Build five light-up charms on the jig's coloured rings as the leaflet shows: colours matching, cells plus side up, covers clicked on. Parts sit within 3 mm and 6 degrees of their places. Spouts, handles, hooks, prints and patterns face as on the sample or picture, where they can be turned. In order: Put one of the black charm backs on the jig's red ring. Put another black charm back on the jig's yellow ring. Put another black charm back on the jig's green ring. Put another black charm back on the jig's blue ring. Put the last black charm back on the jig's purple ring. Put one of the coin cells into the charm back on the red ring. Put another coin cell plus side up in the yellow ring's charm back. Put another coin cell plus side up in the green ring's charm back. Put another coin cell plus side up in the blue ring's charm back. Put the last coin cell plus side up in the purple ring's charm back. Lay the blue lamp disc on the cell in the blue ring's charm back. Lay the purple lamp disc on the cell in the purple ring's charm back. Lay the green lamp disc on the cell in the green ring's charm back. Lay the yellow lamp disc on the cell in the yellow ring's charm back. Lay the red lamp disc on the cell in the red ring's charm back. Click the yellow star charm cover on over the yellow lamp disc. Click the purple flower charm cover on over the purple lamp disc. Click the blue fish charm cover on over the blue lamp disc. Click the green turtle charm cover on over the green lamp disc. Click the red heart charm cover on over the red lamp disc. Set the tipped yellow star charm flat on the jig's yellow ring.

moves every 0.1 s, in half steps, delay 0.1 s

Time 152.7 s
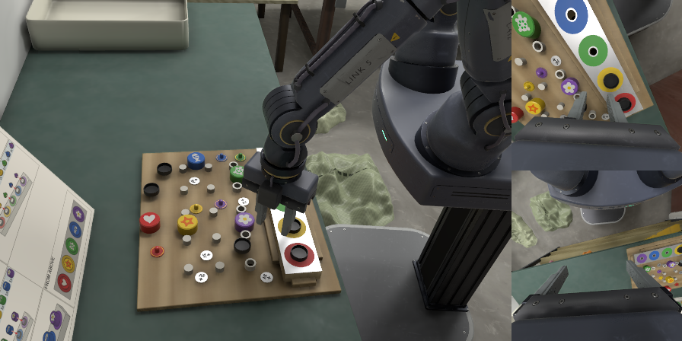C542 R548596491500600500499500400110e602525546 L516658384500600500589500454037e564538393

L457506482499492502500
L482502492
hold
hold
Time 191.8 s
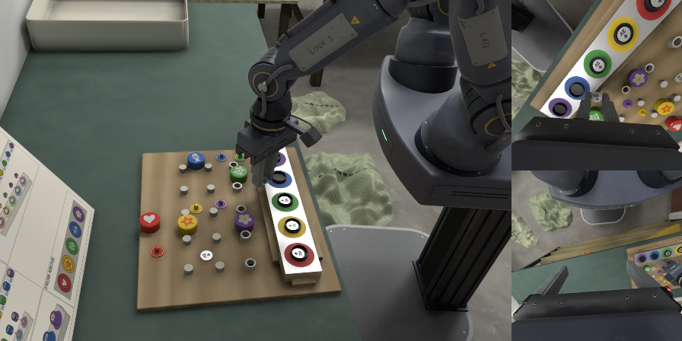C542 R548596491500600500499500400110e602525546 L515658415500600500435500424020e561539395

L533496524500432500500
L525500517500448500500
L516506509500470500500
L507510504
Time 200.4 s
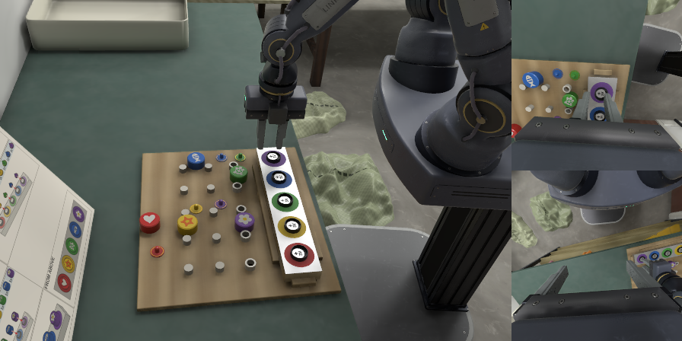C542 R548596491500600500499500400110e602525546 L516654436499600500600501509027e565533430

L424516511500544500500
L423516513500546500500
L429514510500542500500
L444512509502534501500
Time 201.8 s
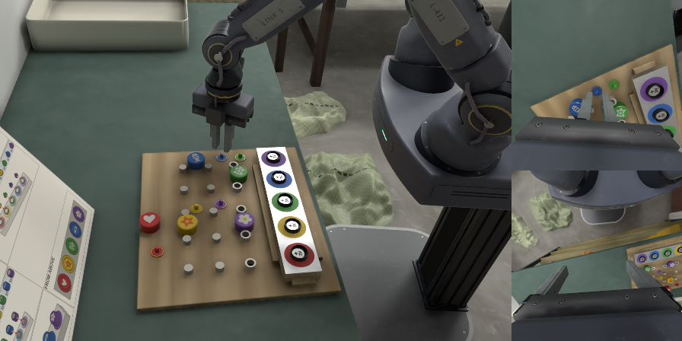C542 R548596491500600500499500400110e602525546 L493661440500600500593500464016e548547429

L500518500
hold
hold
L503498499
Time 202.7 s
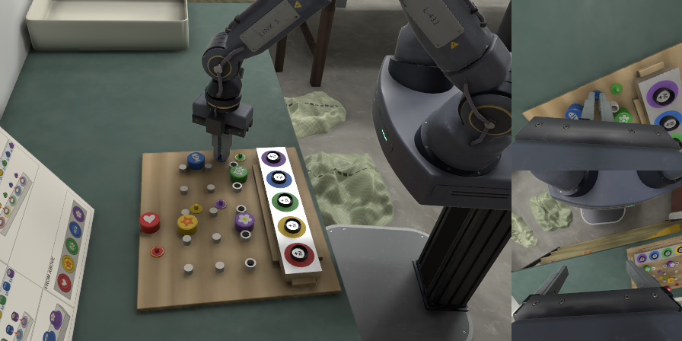C542 R548596491500600500499500400110e602525546 L493666440500600500593500464008e546550430

hold
L502490501
L502472501
L511460493499502502500
L531460479499504502500
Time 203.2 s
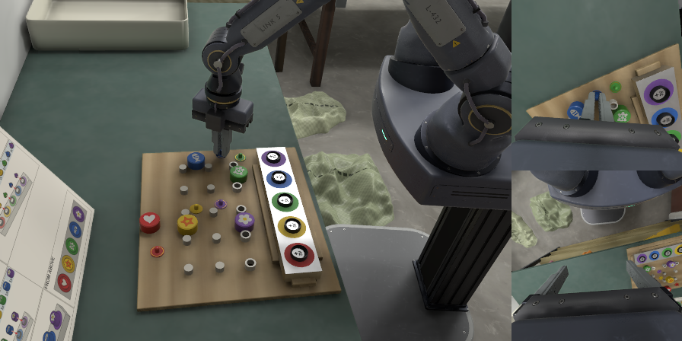C542 R548596491500600500499500400110e602525546 L493662440500600500593500464007e547549430

L556470463500508500500
L576486449500510500500
L587492442500512500500
L591488439500512500500
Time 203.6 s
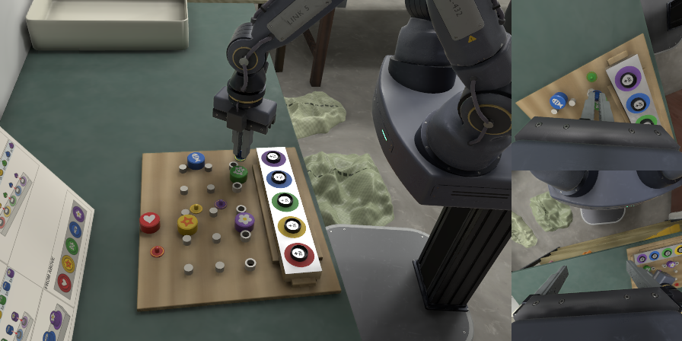C542 R548596491500600500499500400110e602525546 L506657431499600500591501458007e555540424

L580484447500512500500
L566486455498510499500
L544490472
L520496489
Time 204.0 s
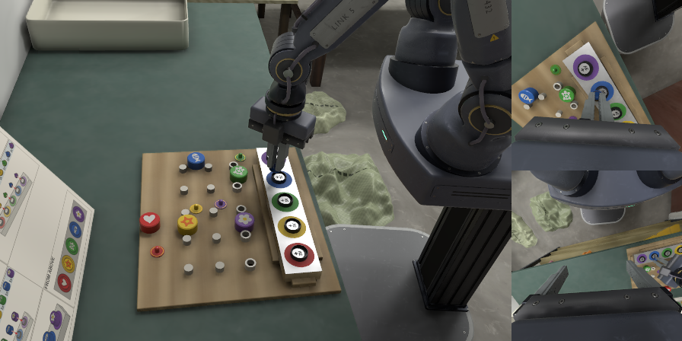C542 R548596491500600500499500400110e602525546 L521654421499600500587501451007e566532415

hold
hold
L500498500
L500504500
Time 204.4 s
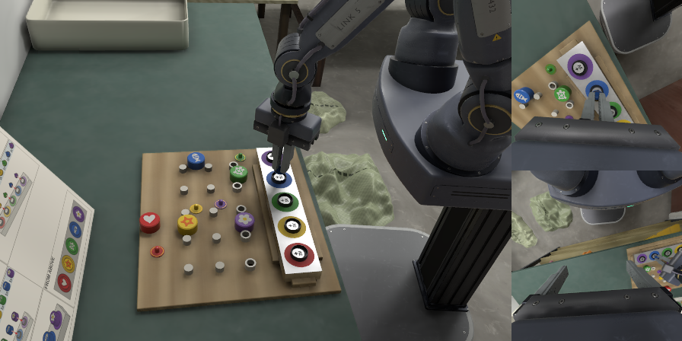C542 R548596491500600500499500400110e602525546 L522654420500600500587500452007e567531414

L500516500
L500522500
L503518499
L503510499
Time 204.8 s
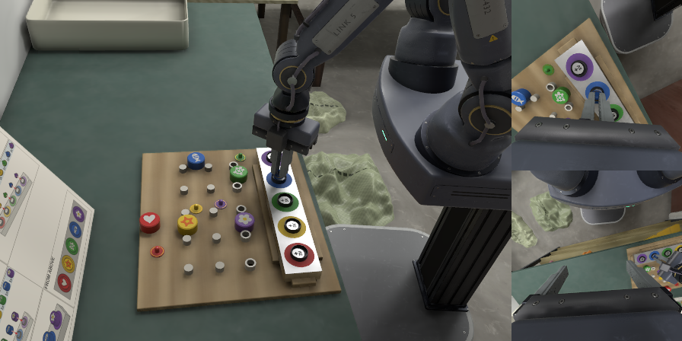C542 R548596491500600500499500400110e602525546 L522658420500600500587500452007e565533415

L502504501
hold
hold
hold
L502500501500500500509
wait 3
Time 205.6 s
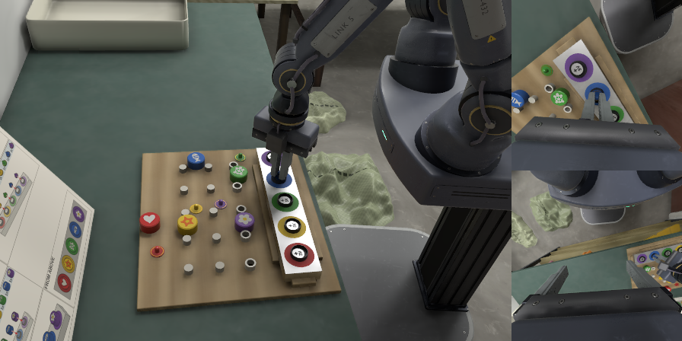C542 R548596491500600500499500400110e602525546 L522659420500600500587500452007e564534415

hold
hold
L503488499
L501468498
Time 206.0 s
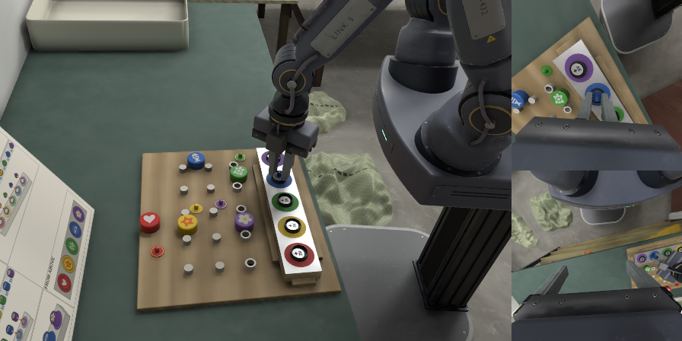C542 R548596491500600500499500400110e602525546 L522659420500600500587500452016e564534415

L491466495500502500500
L474486485500504500500
L451506474500506500500
L431514464500508500500
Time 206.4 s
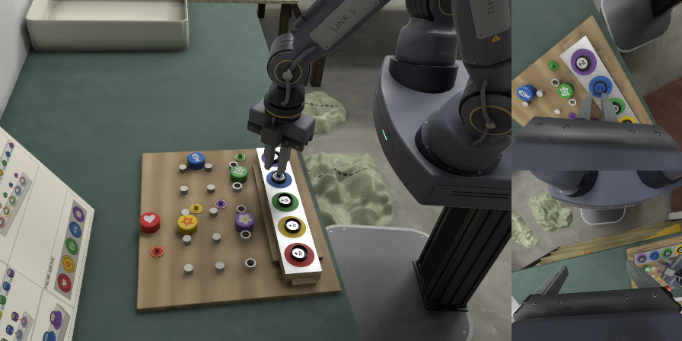C542 R548596491500600500499500400110e602525546 L518654418500600500587500450016e566532414

L420516458500510500500
L417516456500512500500
L425514461502510501500
L440510468502508501500
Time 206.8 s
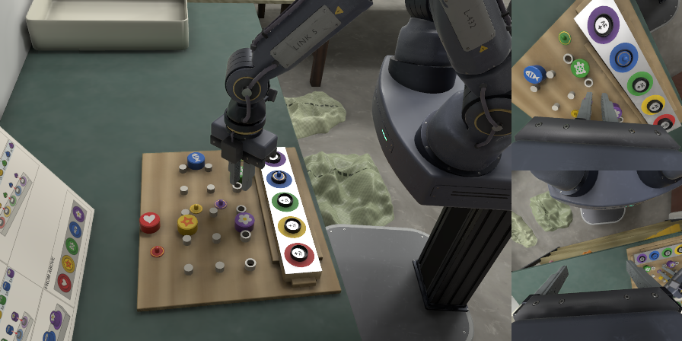C542 R548596491500600500499500400110e602525546 L501658410500600500582500443016e555540410

L464506482
L484502491499502502500
hold
hold
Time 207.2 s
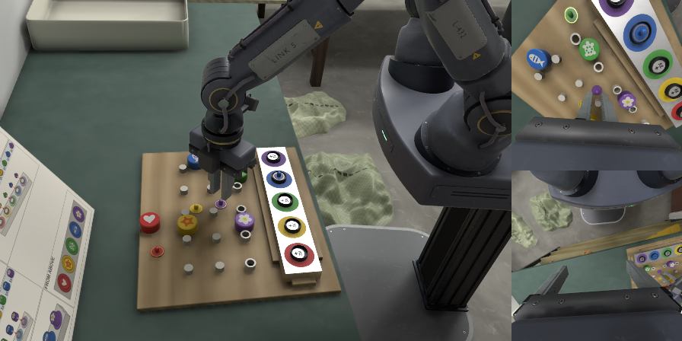C542 R548596491500600500499500400110e602525546 L494659406500600500581500441016e550545408

hold
L502518501
L502534504
L503534502
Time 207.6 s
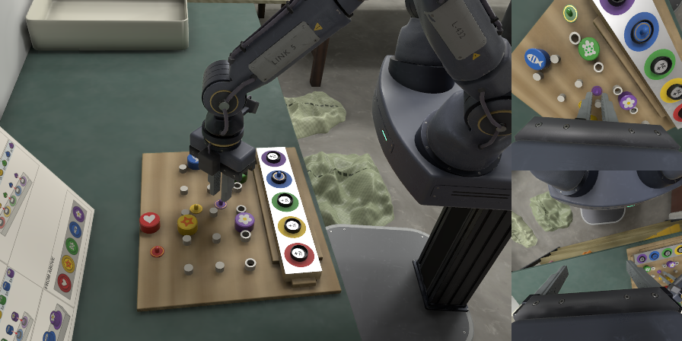C542 R548596491500600500499500400110e602525546 L494662406500600500581500441016e550546408

L502518501
L502506501
hold
hold
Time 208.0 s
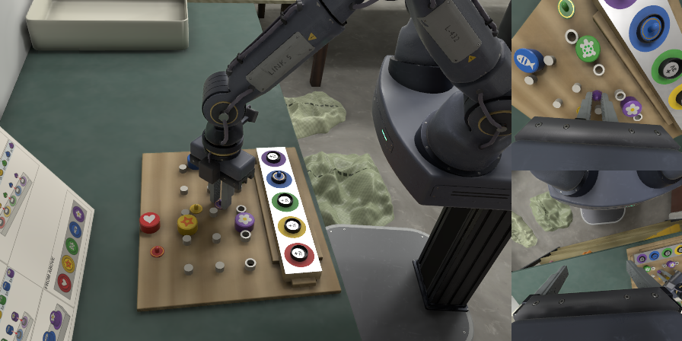C542 R548596491500600500499500400110e602525546 L494666406500600500581500441016e547548408

L502498501500500500491
hold
hold
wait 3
L501490498
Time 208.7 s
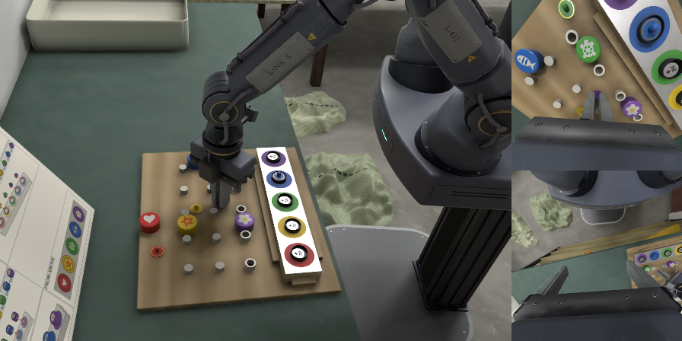C542 R548596491500600500499500400110e602525546 L494666406500600500581500441008e547548408

L501472498
L509460508
L523460525
L538470543
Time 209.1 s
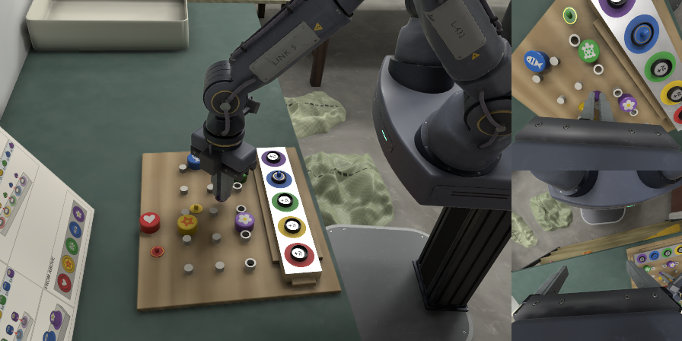C542 R548596491500600500499500400110e602525546 L495660407500600500581500441008e550546408

L548484556
L556496563
L560496565
L562492568
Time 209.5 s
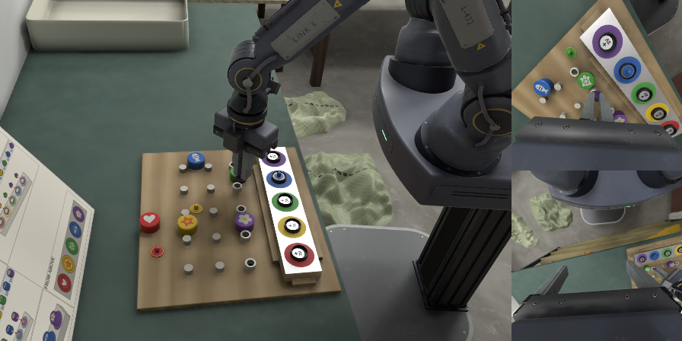C542 R548596491500600500499500400110e602525546 L506657419500600500581500441008e556539414

L560486567
L555486560
L545488547
L529492530
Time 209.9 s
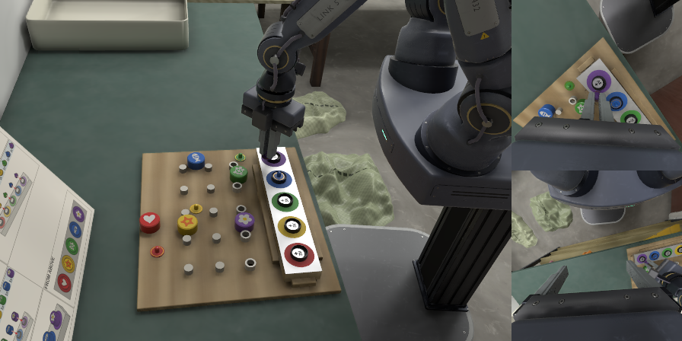C542 R548596491500600500499500400110e602525546 L517655432500600500581500441008e563534420

L514496515
hold
hold
hold
hold
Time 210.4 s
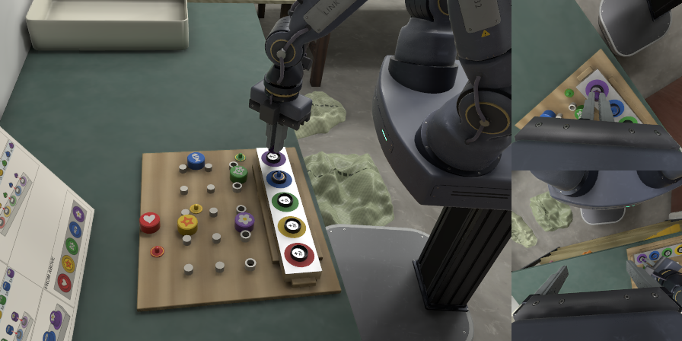C542 R548596491500600500499500400110e602525546 L520654435500600500581500441008e565533422

L503510499
L503520499
L503522499
L502516501
L503508499
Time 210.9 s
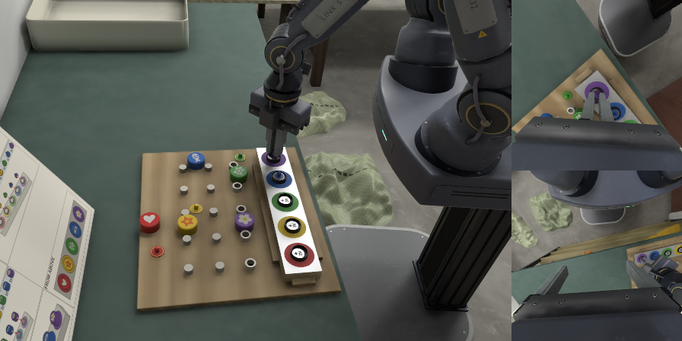C542 R548596491500600500499500400110e602525546 L520658435500600500581500441008e563534423

hold
hold
L501500498500500500509
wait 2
L502500501
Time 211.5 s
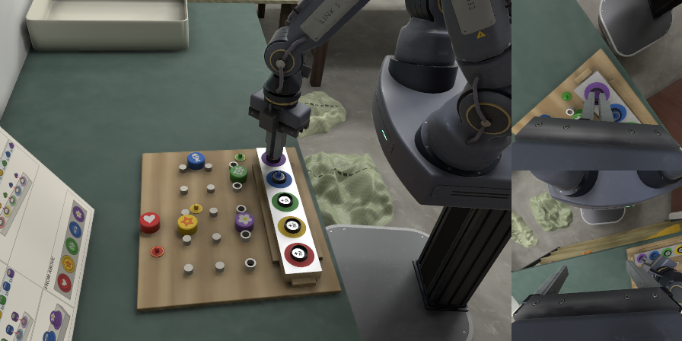C542 R548596491500600500499500400110e602525546 L520659435500600500581500441008e562535423

hold
hold
hold
L503484499
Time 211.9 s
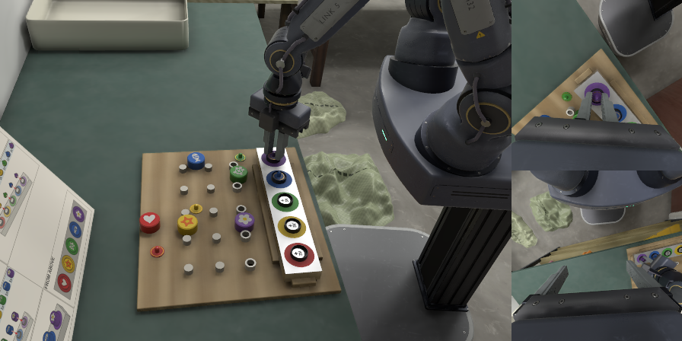C542 R548596491500600500499500400110e602525546 L520659435500600500581500441017e562535423

L501466498
L489470503
L472492509
L452514518e462528510
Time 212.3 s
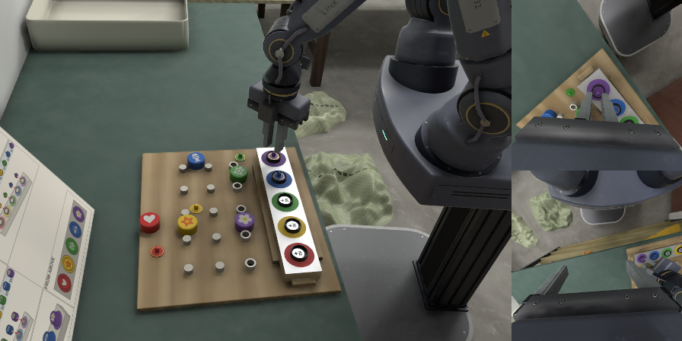C542 R548596491500600500499500400110e602525546 L518654436500600500581500441017e565533422

L436522523
L437520521
L450516517
L471508511
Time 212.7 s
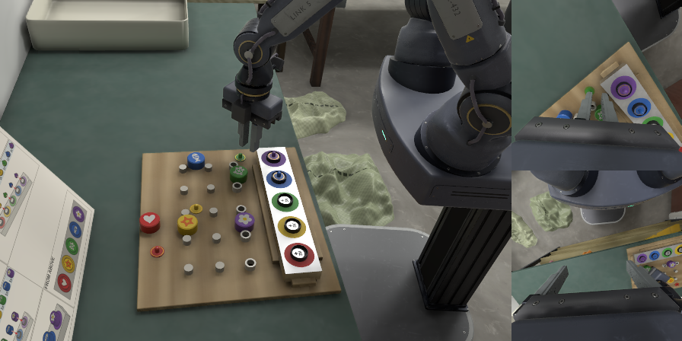C542 R548596491500600500499500400110e602525546 L506658440500600500581500441017e556540425

L489502503
hold
hold
L503518499
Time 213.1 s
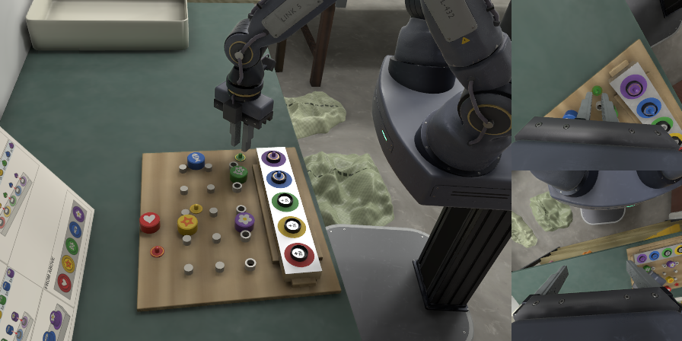C542 R548596491500600500499500400110e602525546 L503659441500600500581500441017e553542427

L503536499
L503534499
L503518499
L503506499
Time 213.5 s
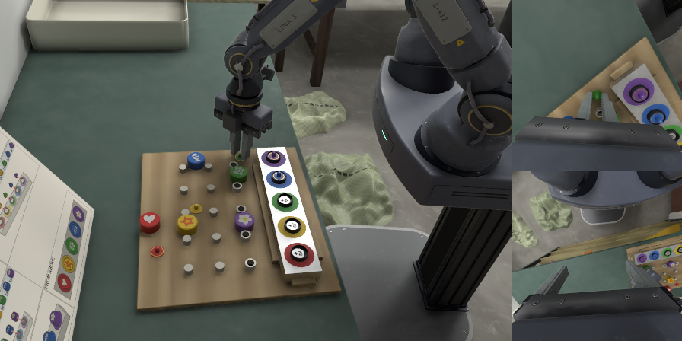C542 R548596491500600500499500400110e602525546 L503665441500600500581500441017e550545428

hold
hold
L500498500500502500490
hold
L501498498500500500500
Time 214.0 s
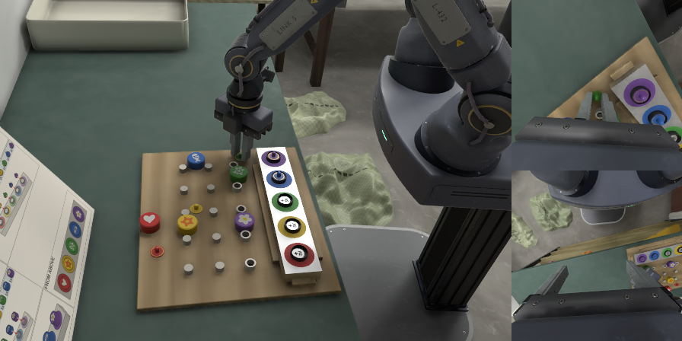C542 R548596491500600500499500400110e602525546 L503666441500600500581500441017e550545428

L503500499
hold
hold
L503496499
L503480499
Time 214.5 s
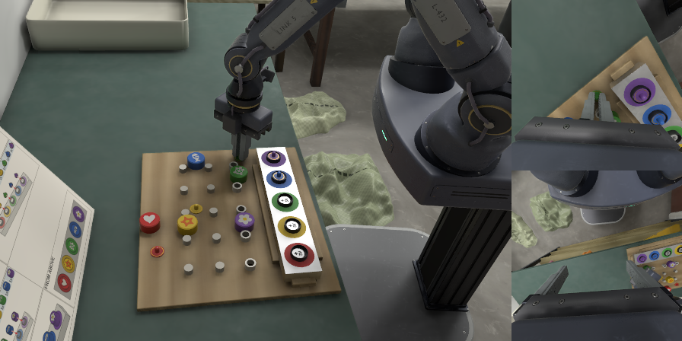C542 R548596491500600500499500400110e602525546 L503666441500600500581500441008e550545428

L502464497
L511460481
L525466461
L538478439
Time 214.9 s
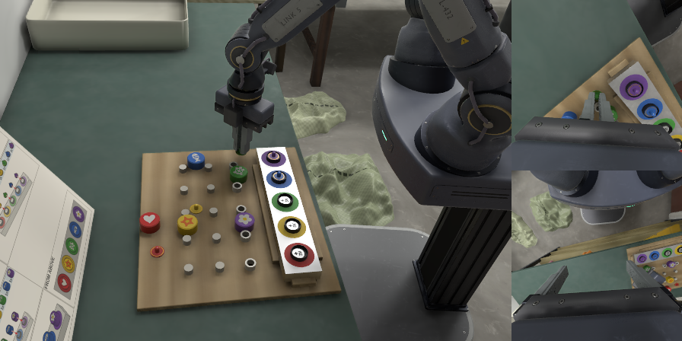C542 R548596491500600500499500400110e602525546 L504660439500600500581500441008e553542426

L547488423
L550486418
L551476416
L551476416
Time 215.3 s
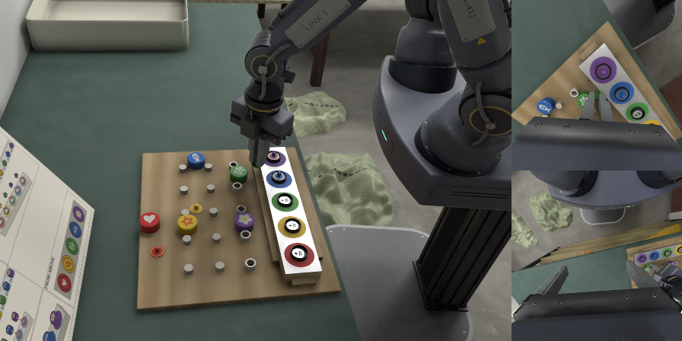C542 R548596491500600500499500400110e602525546 L513656425500600500581500441008e560536416

L552482419
L545496431
L532506449
L519508472
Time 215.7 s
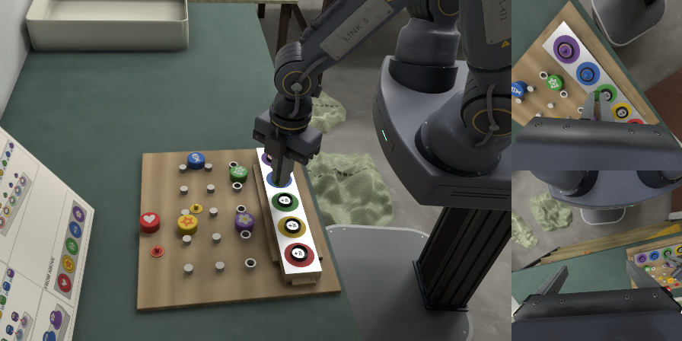C542 R548596491500600500499500400110e602525546 L522653408500600500581501441008e569531406

hold
hold
hold
L499510502
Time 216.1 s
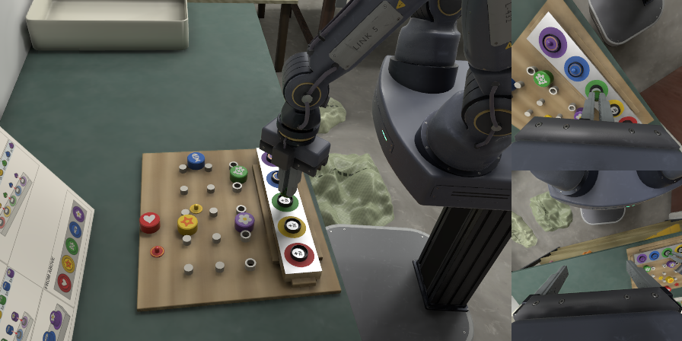C542 R548596491500600500499500400110e602525546 L525654405500600500581500441008e570531404

L499522502
L500522500
L502516501
hold
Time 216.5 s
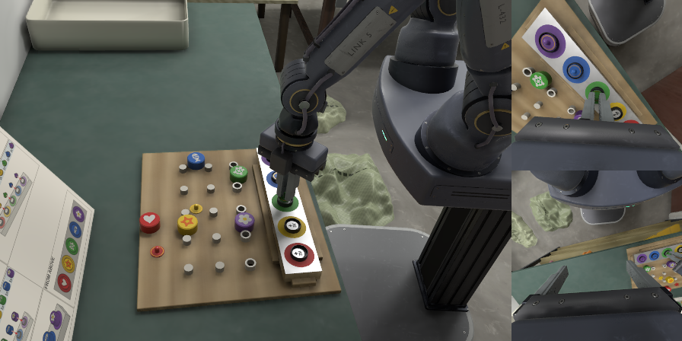C542 R548596491500600500499500400110e602525546 L524658405500600500581500441008e567533404

hold
hold
L503500499500500500509
hold
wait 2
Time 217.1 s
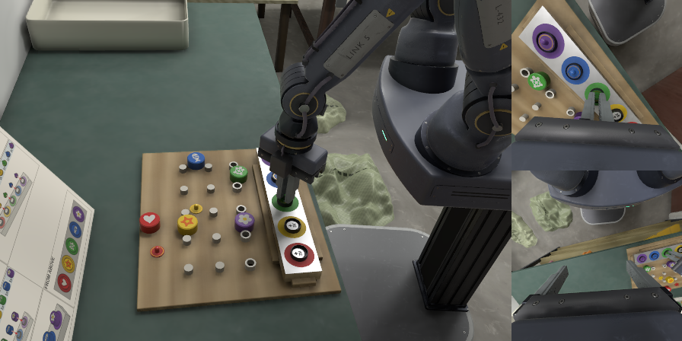C542 R548596491500600500499500400110e602525546 L524659405500600500580500441008e566533405

hold
L500498500
L500494500
L502478501
L499464502
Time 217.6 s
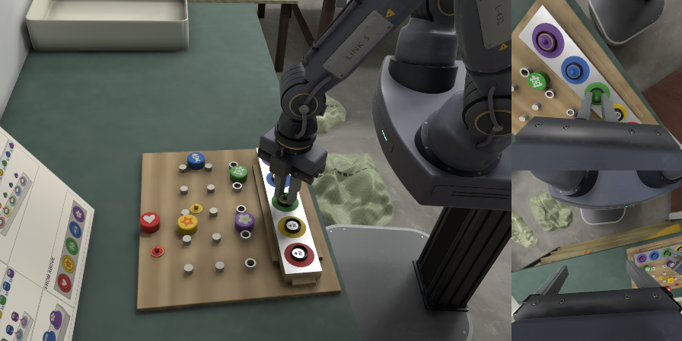C542 R548596491500600500499500400110e602525546 L524659405500600500581500441017e566533405

L479474500
L457494498
L430508496
L415510495
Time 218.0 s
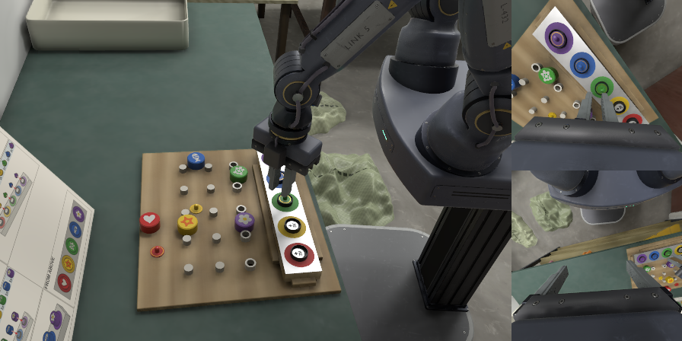C542 R548596491500600500499500400110e602525546 L520654405500600500580500441017e567533405

L409512493
L408512495
L405512496
L408510495
